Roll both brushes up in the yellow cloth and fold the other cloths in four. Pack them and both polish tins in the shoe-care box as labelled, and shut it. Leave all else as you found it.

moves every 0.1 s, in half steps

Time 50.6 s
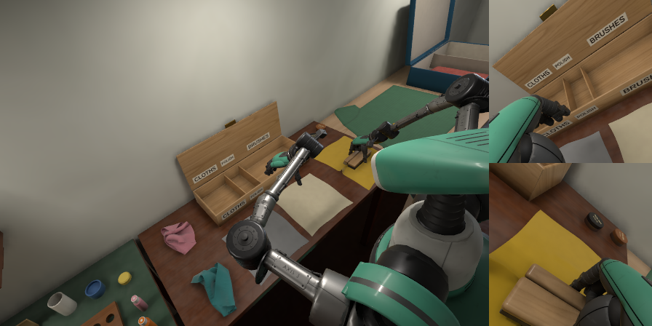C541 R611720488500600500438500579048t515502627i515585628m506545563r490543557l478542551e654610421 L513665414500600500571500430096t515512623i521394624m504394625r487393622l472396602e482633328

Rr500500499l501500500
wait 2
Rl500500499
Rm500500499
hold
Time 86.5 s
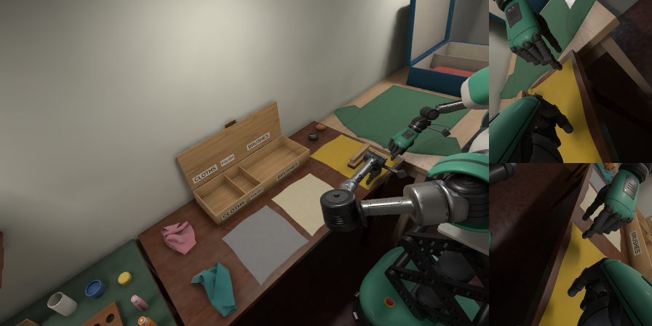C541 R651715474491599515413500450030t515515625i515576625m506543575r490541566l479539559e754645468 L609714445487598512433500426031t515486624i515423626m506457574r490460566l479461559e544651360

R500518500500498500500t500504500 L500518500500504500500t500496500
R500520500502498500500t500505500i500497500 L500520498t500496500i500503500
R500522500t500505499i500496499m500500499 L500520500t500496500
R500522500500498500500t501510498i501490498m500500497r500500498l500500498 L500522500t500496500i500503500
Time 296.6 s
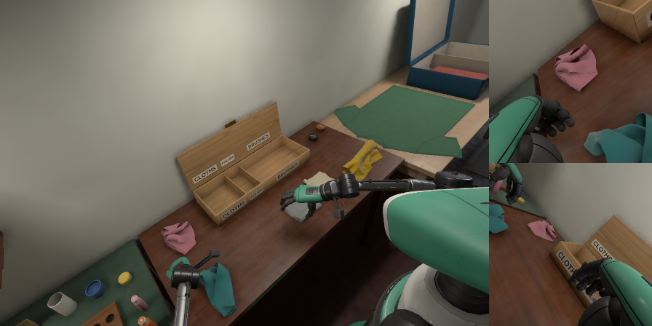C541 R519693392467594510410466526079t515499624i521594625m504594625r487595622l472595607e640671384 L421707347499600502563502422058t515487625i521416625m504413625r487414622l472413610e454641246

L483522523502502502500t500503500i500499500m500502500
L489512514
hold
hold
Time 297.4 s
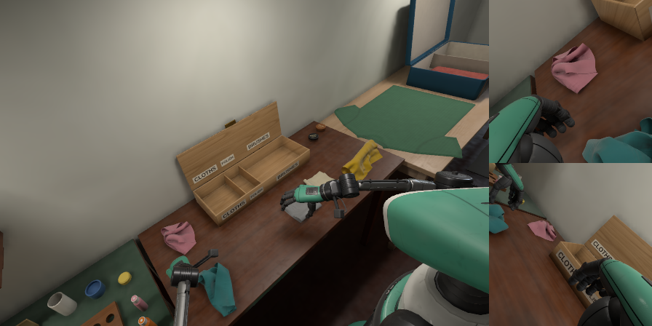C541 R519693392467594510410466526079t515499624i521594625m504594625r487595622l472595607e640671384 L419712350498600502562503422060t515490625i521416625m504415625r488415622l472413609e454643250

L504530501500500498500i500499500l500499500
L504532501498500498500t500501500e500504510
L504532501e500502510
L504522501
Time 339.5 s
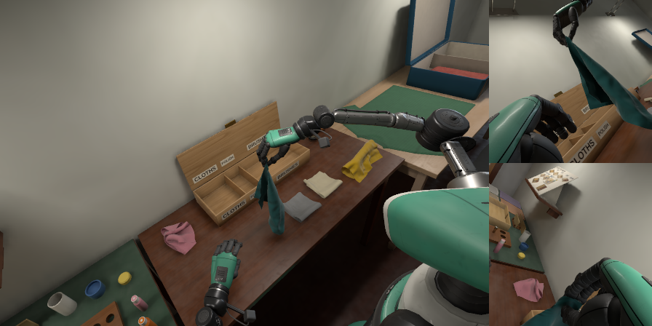C541 R499638402458591498410458494000t516545622i521557625m505556624r488553622l473555609e622620396 L465690355518564575485577438040t515480624i521426626m504426625r488425622l472424609e468665224

hold
hold
L503498505494498501500e495496503
L502496509487496501500e488484506
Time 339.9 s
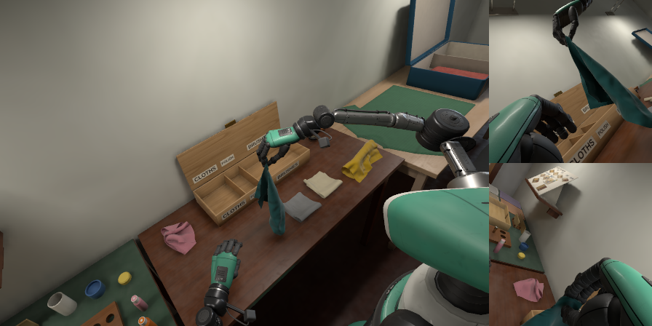C541 R499638402458591498410458494000t516545622i521557625m505556624r488553622l473555609e622621396 L465690355518564574485577437040t515480624i521426626m504426625r488425622l472424609e467665225

R502500500498502500500 L504496511483494502500e482470508
L503494513481492504500e479458512
R500500500500500500500 L503496513479492503500
R500498500 L503494515479492503500
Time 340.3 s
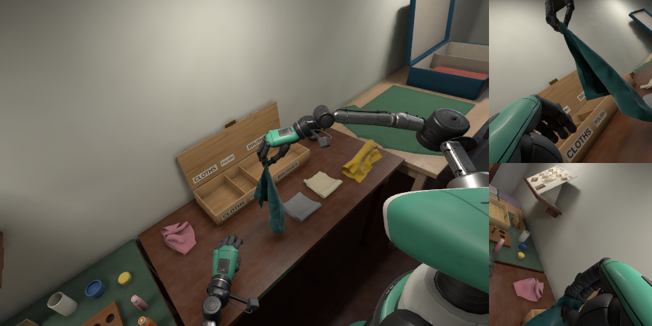C541 R499638402458591497410458494000t516545622i521557625m505556624r488553622l473555609e623620396 L465690358512575566488567427040t515480624i521426626m504426625r488425622l472424609e463657227

L503496513479492501500
L501494513481492502500e479448520
L500494510481492502500e485460521
L501496513479490501500e488476526
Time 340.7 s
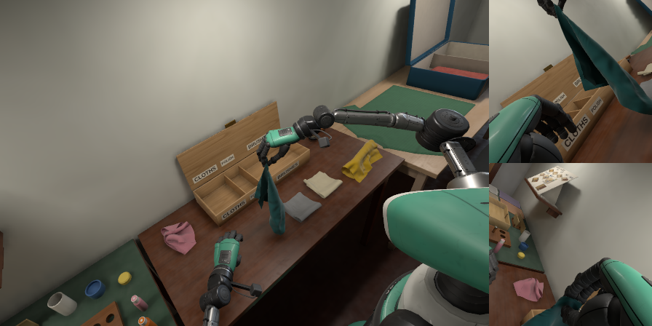C541 R499638402458591497409458494000t516545622i521557625m505556624r488553622l473555609e622621396 L465689360508583556491556418040t515480624i521426626m504426625r488425622l472424609e459647232

L500492516475486501500e489486528
L500494516476484499500e490496533
L500492518478486499500
L500494516478486497500
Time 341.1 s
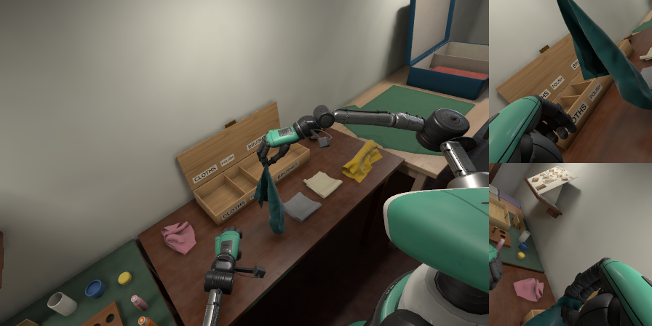C541 R499638402458591497410458494000t516545622i521557625m505556624r488553622l473555609e622621396 L465688362505590544498544410040t515480624i521426626m504426625r488425622l472424609e457645238

L500492516480486497500
L502492517484486496500
L505494515487486495500
L505494515489486495500
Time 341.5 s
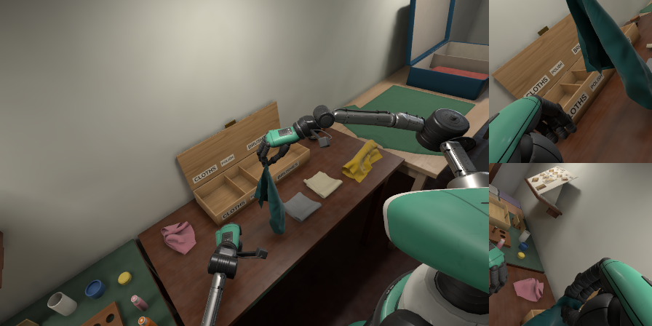C541 R499638402458591497410458494000t516545622i521557625m505556624r488553622l473555609e622621396 L466688366504595531510531405040t515480624i521426626m504426625r488425622l472424609e455646244

L505494515491486494500
L505494513492484490500
L507494514492484488500
L507492514495484487500
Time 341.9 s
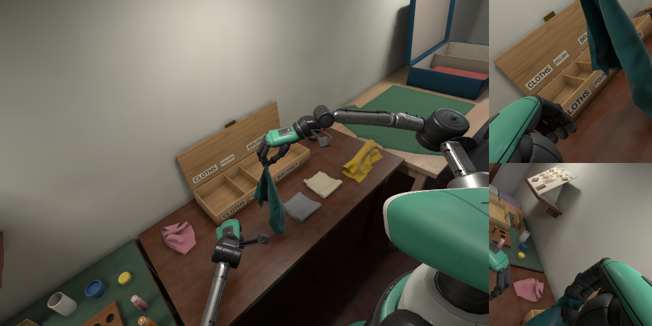C541 R499638402458591497410458494000t516545622i521557625m505556624r488553622l473555609e622621396 L467686369508596526522524405040t515480624i521426626m504426625r488425622l472424609e455646249

L507492516497484485500i500501500r500501500
L507492516498484481500
L507492514499482479500t500499500m500501500l500501500
L507492514501482480500
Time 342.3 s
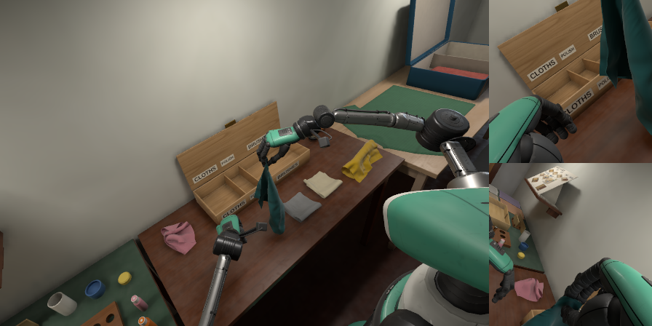C541 R499638402458591497410458494000t516545622i521557625m505556624r488553622l473555609e622621396 L469685372517595525535518408039t515480624i521427626m504426625r488426622l472424609e454647253

L509492514503482478500i500501500r500501500
L509492514505482477500
L507492514506480475500t500499500l500501500
L507492514508480475500m500501500
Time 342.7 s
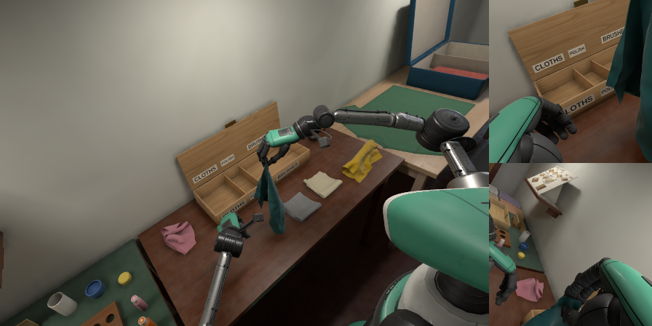C541 R499638402458591497410458494000t516545622i521557625m505556624r488553622l473555609e622621396 L471683375528591531550514414037t515479624i521427625m504427625r488427622l472425609e455648255

L509492514510480476500i500501500r500501500
L509492512512480476500t500499500m500501500e500506498
L509492512514480476500r500501500l500501500e500506498
L509492512514480476500m500501500
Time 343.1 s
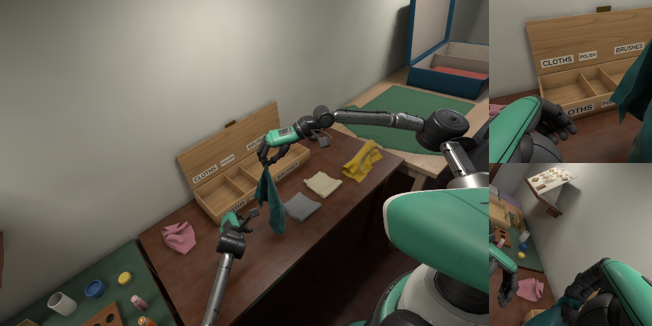C541 R499638402458591497410458494000t516545622i521557625m505556624r488553622l473555609e622621396 L473681378538582543563511423035t515479624i521428625m504428625r488428622l472425609e455650255

L511494513514478476500r500501500
L511494513516478477500t500499500i500501500m500501500
L509492512517478477500r500501500l500501500
L510492510519480478500t500495499i500503499m500501499
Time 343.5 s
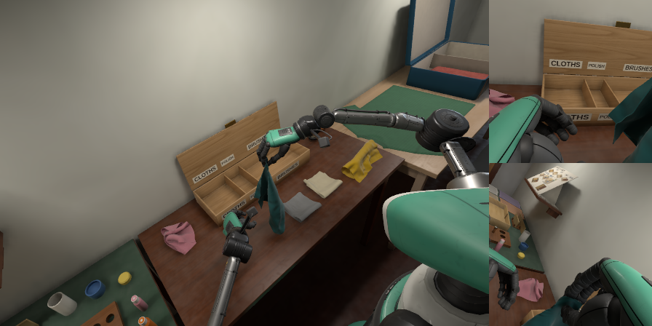C541 R499638402458591497410458494000t516545622i521557625m505556624r488553622l473555609e622621396 L475680382543570557575507435034t515478624i521429625m504429625r488429622l472426609e456654255

L510494510519480480500t500499500i500501500m500501500r500501500
L512494511519478482500t500496500i500502500m500501500
L512494511519478482500t500501500i500500501l501501500
L512494511518480484500
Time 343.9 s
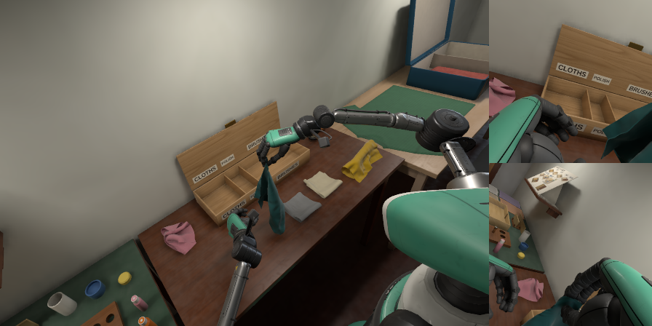C541 R499638402458591497410458494000t516545622i521557625m505556624r488553622l473555609e622621396 L477678384542555572585504447029t515475624i521431625m504430625r488429622l472427609e458661255

L510496510518480486500t500501500m500501500r500501500
L510494510518482486500l500501500
L508496510515484487500
L505496507508488492500
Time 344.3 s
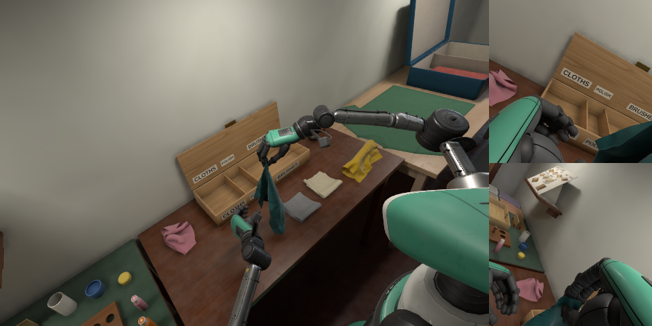C541 R499638402458591497410458494000t516545622i521557625m505556624r488553622l473555609e622621396 L479677387538542582591500458030t515476624i521430626m504431625r488430622l473428609e461668256

L503498503
hold
hold
L505504505e499496506
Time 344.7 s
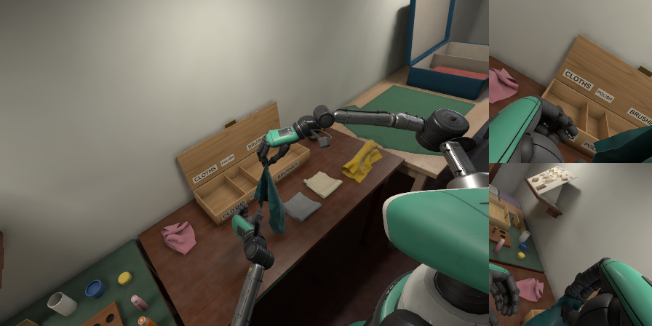C541 R499638402458591497410458494000t516545622i521557625m505556624r488553622l473555609e622621396 L479676387536541584592499461030t515476624i521430626m504431625r488430622l473428609e461670257

L508506512
L512508521
L513512524
L515514526
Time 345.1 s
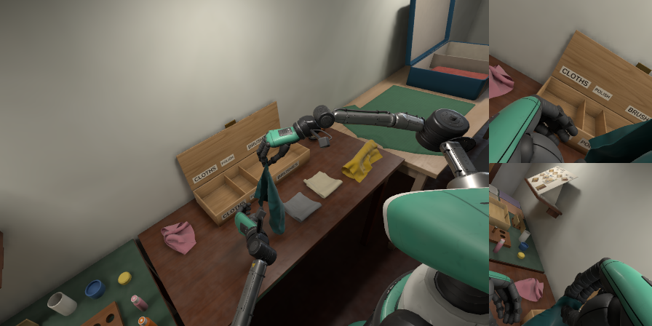C541 R499638402458591497410458494000t516545622i521557625m505556624r488553622l473555609e622621396 L482678392536541584592500460030t515476624i521430626m504431625r488430622l473428609e462671261

L514516528
L516514528
L517514526
L513512524
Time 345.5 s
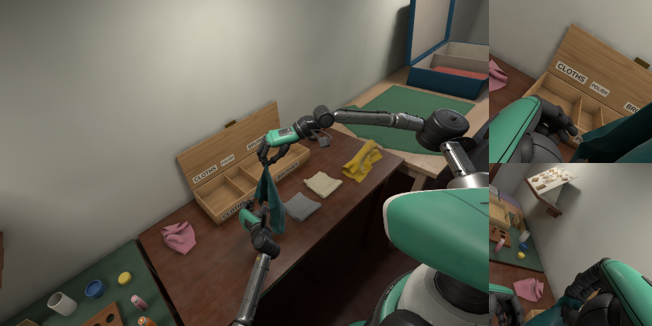C541 R499638402458591497410458494000t516545622i521557625m505556624r488553622l473555609e622621396 L485682397536541584592500460030t515476624i521430626m504431625r488430622l473428609e465674267

L512510521
L509506516
L506504510
L503502505
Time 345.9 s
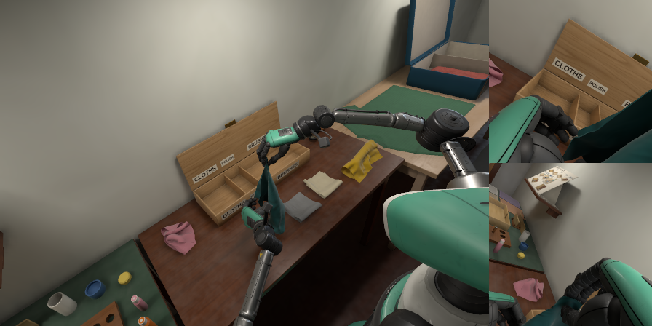C541 R499638402458591497410458494000t516545622i521557625m505556624r488553622l473555609e622621396 L486683400536541584592500460030t515476624i521430626m504431625r488430622l473428609e466676270

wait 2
Li500502499r500501500l500501500
Lt500496499i500504499m500501500
Lt500498500m500502500r500502500l500502500
Lt500498500i500501500m500501500r500503500l500503500
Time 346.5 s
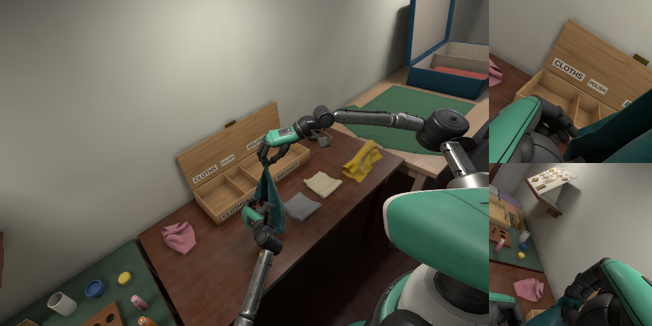C541 R499638402458591497410458494000t516545622i521557625m505556624r488553622l473555609e622621396 L486683401536541584592500461025t515474624i521434625m504432625r488432622l472430609e467676271

Lt501492498i500504499m500502499
Lt500501500i500499500m500499500
Lt500494499i500503500m500502500
Lt499503502i500499501m500501501
Lt500498500i500501500m500501500
Lt501490497i500506498m500503499
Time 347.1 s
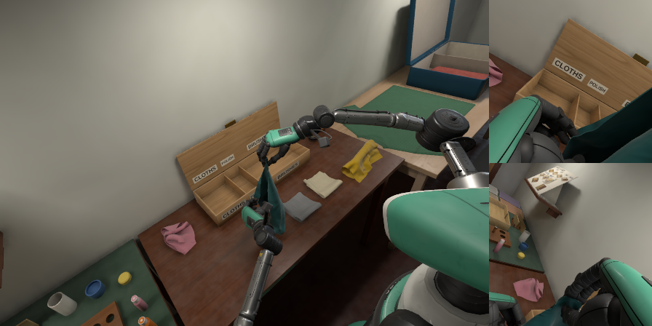C541 R499638402458591497410458494000t516545622i521557625m505556624r488553622l473555609e622621396 L486683401536541584592500461021t515471624i521435625m504434625r488434621l472432610e467676271

Lt500498500i500502500m500503500r500502500l500503500
Li500499500m500500501r500504500l500504500
Lt500498500i500501500m500501500r500506500l500506500
Lt500503501i500498501r500502500l500502500
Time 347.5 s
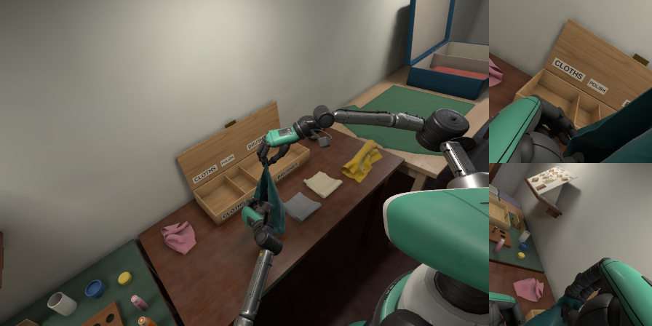C541 R499638402458591497410458494000t516545622i521557625m505556624r488553622l473555609e622621396 L486683401536541584592500461016t515467624i521437625m504435625r488438622l472436610e467676271

Lt500495499i500503500m500503499r500504500l500504500
Lt500503501i500499501m500502500r500499500l500499500
Lt500498499i500502499m500501500r500502500l500502500
Lt501492498i500504499m500502500
Lt500498500i500504500m500504500
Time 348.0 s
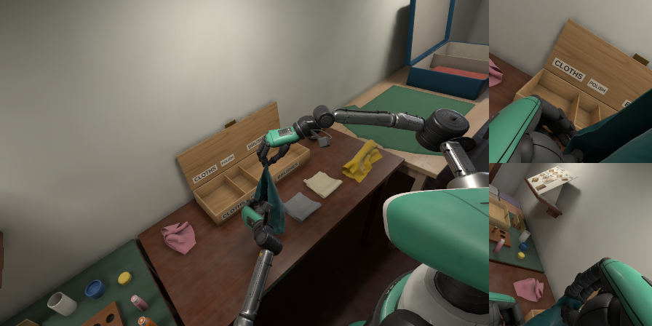C541 R499638402458591497410458494000t516545622i521557625m505556624r488553622l473555609e622621396 L486683401536541584592500461010t516464623i521440625m504438625r488440622l472438610e467676271

Lt500499500i500501500m500501500r500502500l500502500
Lt500493498i500504499m500502499r500503500l500503500
Lt499503501i500499500m500499500r500501500l500501500
Lt500496499i500503500m500502500r500499500l501499500
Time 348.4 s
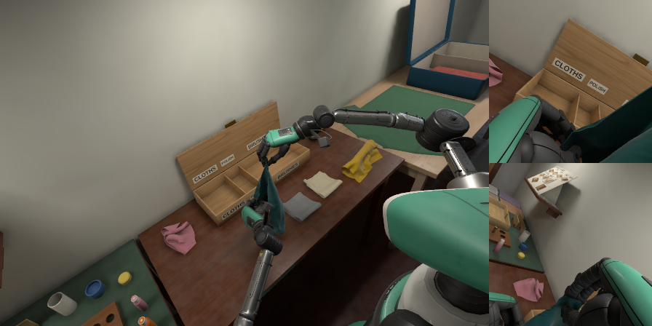C541 R499638402458591497410458494000t516545622i521557625m505556624r488553622l473555609e622621396 L486683401536541584592500461004t515461623i521443624m504440624r488443622l472441610e467676271

Lt501491497i500506498m500503499r500502500l501502500
Lt500503501i500498500m500499500r499500500l500500499
Lt500498500i500501500m500501500r500503500l500503500
Lt501492498i500505499m500501500r500502500
Lt502484494i500509497m500504499l500502500
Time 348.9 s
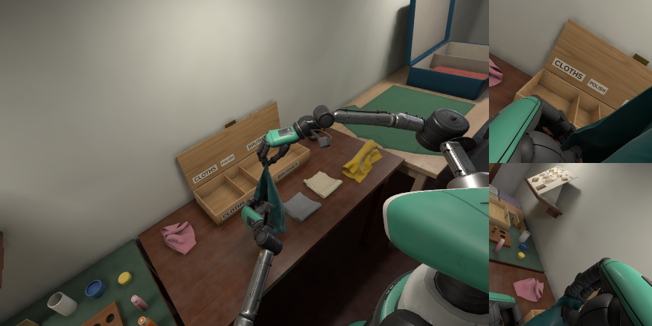C541 R499638402458591497410458494000t516545622i521557625m505556624r488553622l473555609e622621396 L486683401536541584592500461000t516458622i521444624m504442624r488444622l472442609e467676271

Lt502485494i499508497m500504499r500502500l500502500
Li499509497m500504499r500502500l500502500
hold
Lt502487494
Li499510496r500501500l500501500
hold
Lm500503499
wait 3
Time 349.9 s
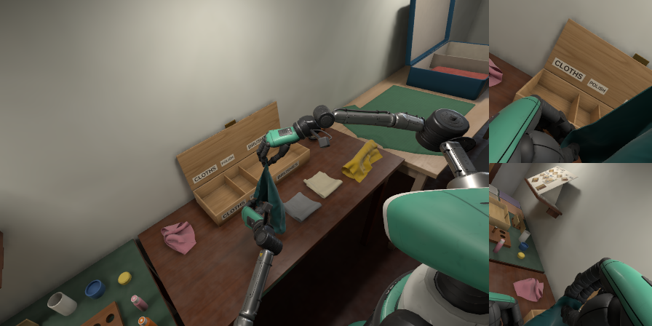C541 R499638402458591497410458494000t516545622i521557625m505556624r488553622l473555609e622621396 L486683401536541584592500460000t515455622i520444625m504445624r488448622l472446609e467676271

R500502502500502500500 L493496496497506503500
R499506506500506500500 L485492494492510508500
R498508508500508498500 L476486490487512511500e474454490
R498508508500508498500 L474486490487514511500e472448489
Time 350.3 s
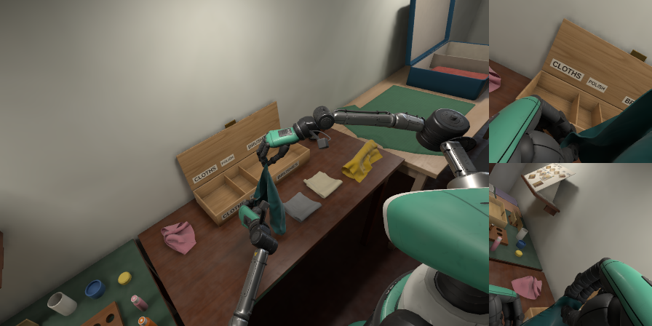C541 R499639403458591499409458497000t516545622i521557625m505556624r488553622l473555609e623620396 L484682400538545581590501457000t515455622i520444625m504445624r488448622l472446609e464671269

R500508510500510498500 L470484489485516513500e472446489
R500512510500510498500 L470488487484518517500
R499512512500512498500 L468484487483518519500
R497512512500512498500 L466482488483518519500
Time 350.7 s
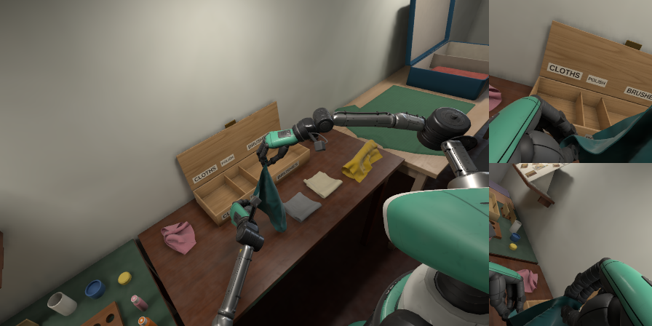C541 R498641406460591502409460504000t516545622i521557625m505556624r488553622l473555609e623619396 L477680397542559569583506445000t515455622i520444625m504445624r488448622l472446609e458661267

R497512512500512498500 L466480488483520519500
R499512514500512498500 L466482486483520521500
R499512514498512498500 L470480487485518521500
R499512514498512498500 L472482489485518521500
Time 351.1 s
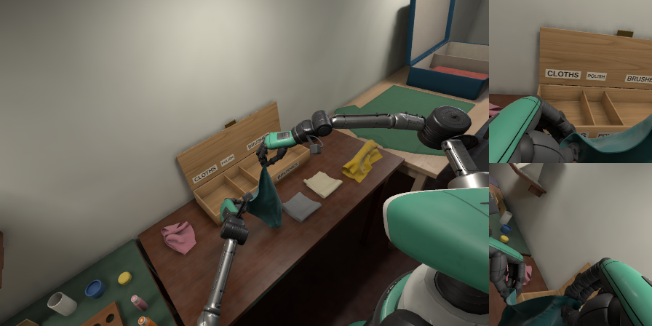C541 R498644408461592505409461512000t516545622i521557625m505556624r488553622l473555609e622618395 L470676394540572557575510434000t515455621i520444625m504445624r488448622l472446609e456652266

R497512512500512498500 L475482492487518522500
R498514510500512498500 L477482493489516522500
R498514510500510498500e495486497 L483482494489516522500
R498514510500510498500e495486497 L484482496489514522500
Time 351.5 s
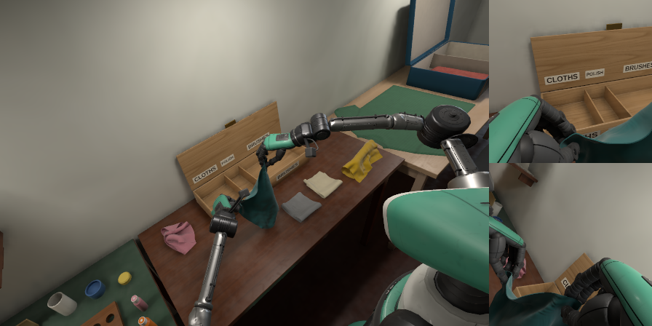C541 R498647411463593508409463519000t516545622i521557625m505556624r488553622l473555609e621617395 L465673392535582546565514425000t515454621i520444625m504445624r488448622l472446609e455647267

R498514510500512498500e494492499 L486480497491514523500
R498516510498512498500 L484478496493514523500
R498518510499512496500 L486478497493516523500
R497516512499510496500 L486478497492516525500
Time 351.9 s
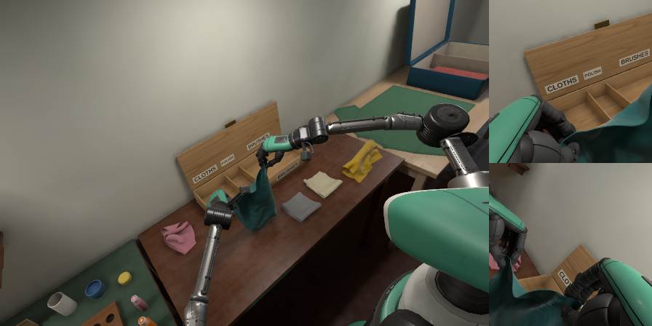C541 R497651413466594510410465527000t515545622i521557625m505556624r488553622l473555609e620615395 L462669391525589537554519418000t515454621i520444625m504445624r488448622l472446609e455642268

R496516509498510498500 L488478497494514525500
R498516510498512498500 L488478497495512523500
R498516510500512498500 L490478498497512524500
R498516510500510498500 L490478498497512524500
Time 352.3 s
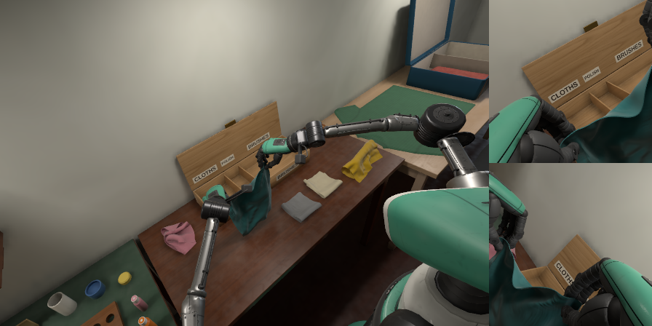C541 R497654415469594512412466534000t515545622i521557625m505556624r488553622l473555609e618615395 L459665390512594532542524413000t515454621i520444625m504445624r488448622l472446609e455639270

R498518510498510498500 L490480498497512522500
R498516510498510498500 L490480498499512520500e498482498
R498514508500510498500 L492482498499510520500
R499512506500508498500e492494498 L492482498500508518500
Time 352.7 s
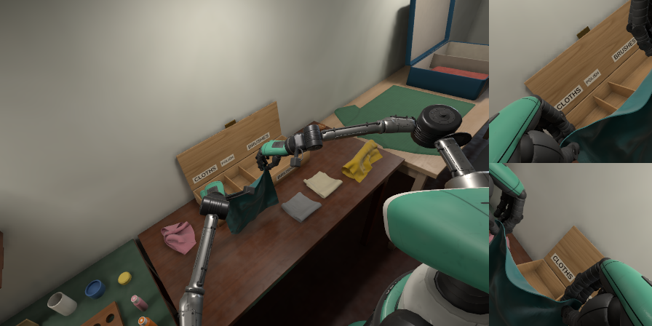C541 R496658418471595514414468540000t515545622i521557625m505556624r488553622l473555609e616616395 L457662389500595530531528409000t515454621i520444625m504445624r488448622l472446609e455636270

R499510506500506498500 L494484499500508516500
R499510506498506498500 L495486497501506515500
L497492497500504508500
R500502500500502500500
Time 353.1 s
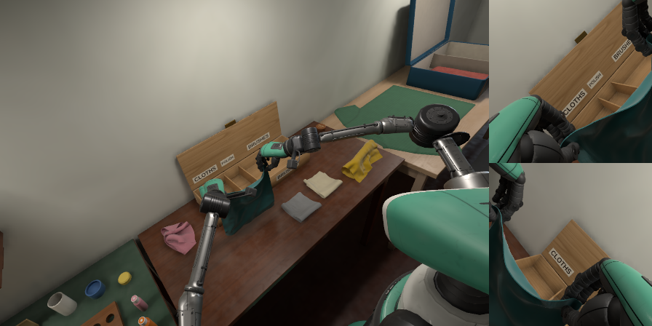C541 R496660419473595514415470544000t515545622i521557625m505556624r488553622l473555609e615615395 L455659389492595530524531408000t515454621i520444625m504445624r488448622l472446609e455635269

R500498500
hold
hold
hold
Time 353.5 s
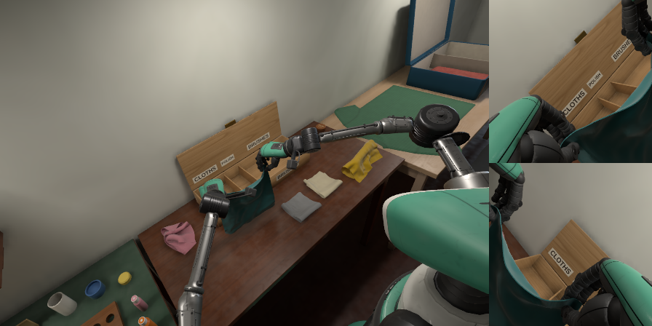C541 R496660419473595515416469544000t515545622i521557625m505556624r488553622l473555609e615615395 L455659389492595530524531408000t515454621i520444625m504445624r488448622l472446609e455635269

hold
hold
hold
hold
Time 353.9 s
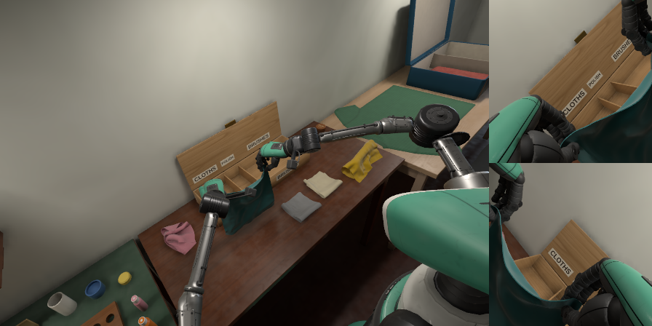C541 R496660419473595515416469544000t515545622i521557625m505556624r488553622l473555609e615615395 L455659389493595530524531408000t515454621i520444625m504445624r488448622l472446609e455635269

hold
hold
hold
hold
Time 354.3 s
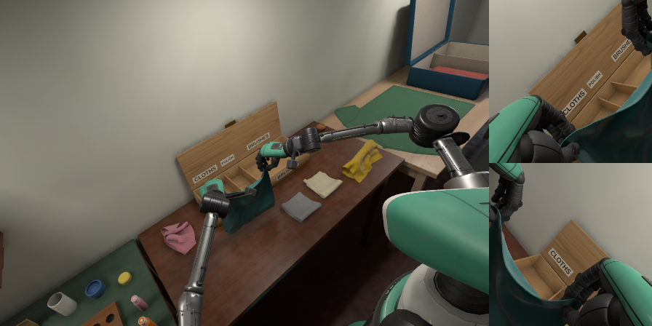C541 R496660419473595515416469544000t515545622i521557625m505556624r488553622l473555609e615615395 L455659389493595530524531408000t515454621i520444625m504445624r488448622l472446609e455635269

hold
R502504498 L502502498
R505508495 L503506495
R508512494500498500500 L504512491500502500500
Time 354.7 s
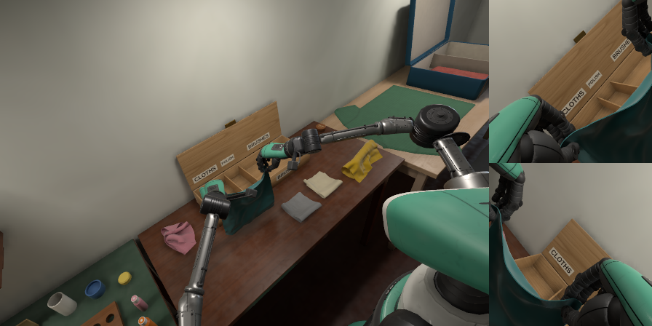C541 R496660418473595514416469544000t515545622i521557625m505556624r488553622l473555609e615616395 L456660389493595530524531408000t515454621i520444625m504445624r488448622l472446609e455636269

R508514494 L505514489
R510518492 L505518489
R510520490 L507518487
R513520489500498500500 L507520487500502500500
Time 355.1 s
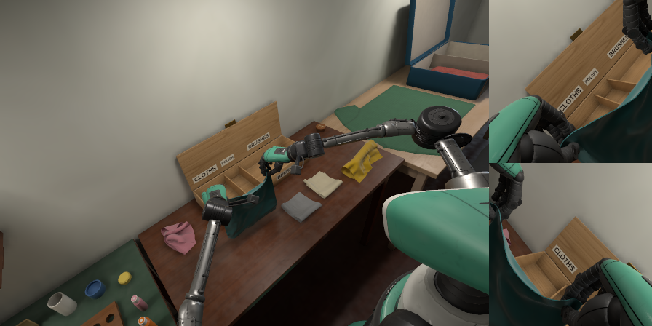C541 R498664416473595514415469543000t515545622i521557625m505556624r488553622l473555609e617617396 L457664386493595530523531408000t515454621i520444625m504445624r488448622l472446609e454637266

R511522486 L509520486
R514522485498498500500 L512524484
R514524483 L515524481498502500500
R517526481498498498500 L516526477
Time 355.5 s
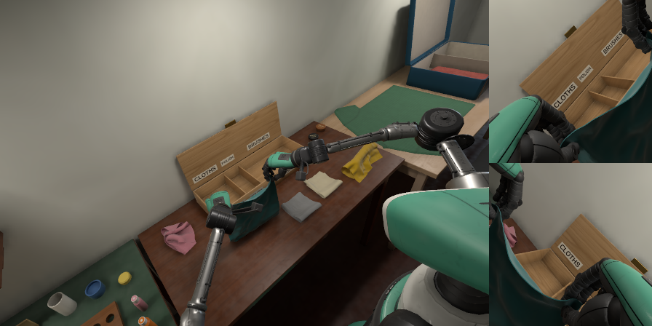C541 R501668414472595513415469542000t515545622i521557625m505556624r488553622l473555609e620619396 L459668383493595530522531407000t515454621i520444625m504445624r488448622l472446609e454639263

R520528476 L518528475498502500500
R522530474499498496500e516506500 L521530472496502499500
R523530470499498496500e515504499 L523530470496502499500
R523530470497498495500e515504499 L523530470494502499500
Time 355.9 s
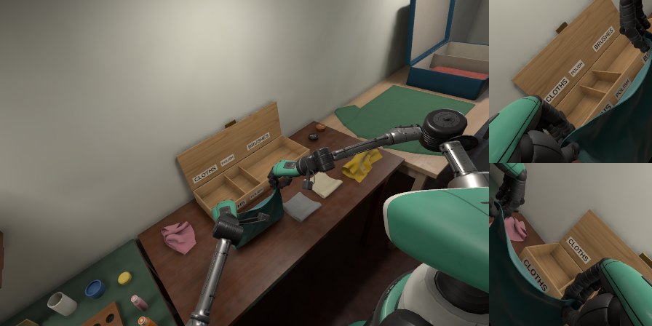C541 R506675408475596512413472541000t515545622i521557625m505556624r488553622l473555609e623621396 L464675377494596528521528406000t515454621i520444625m504445624r488448622l472446609e454640259

R526534469497498495500 L524532468494502499500
R523532470497498495500 L523530470494504499500
R523532472497498495500 L523532470494502499500
R521530472497498493500 L525530473494502499500
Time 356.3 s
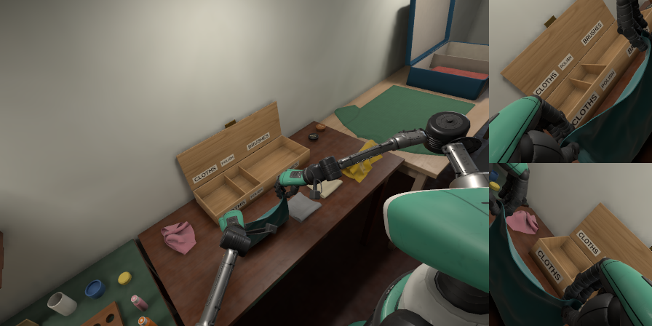C541 R511682402478597510412476540000t515545622i521557625m505556624r488553622l473555609e626623396 L468681371495597524520524405000t515454621i520444625m504445624r488448622l472446609e454642254

R521532470497498493500 L523530472494502499500
R524534468497498493500 L523532470492502498500
R523534470496498491500 L526534469490502498500
R523532470496498491500 L526534469490500498500
